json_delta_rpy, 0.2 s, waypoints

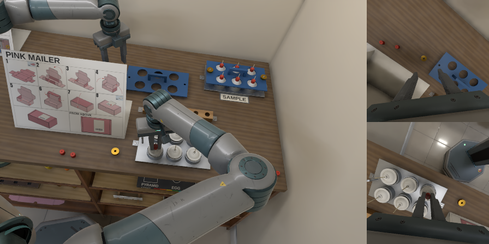R 551 -137 71, 0 0 -100, -71 70 0, 16. L 732 203 132, 0 0 -100, 97 -26 0, 67. Base. Camera 171 -388 950, 50 22 -84, 55 -83 12

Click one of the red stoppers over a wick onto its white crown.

{"right": {"position": {"x": -1.3, "y": -0.6, "z": -13.5}, "rotation": {"roll": 0.0, "pitch": 0.1, "yaw": 0.0}, "grip": 0.00}, "left": {"position": {"x": -0.2, "y": 0.1, "z": -0.1}}, "base": {"forward": -0.1, "left": 0.1, "turn_left": 0.0}}
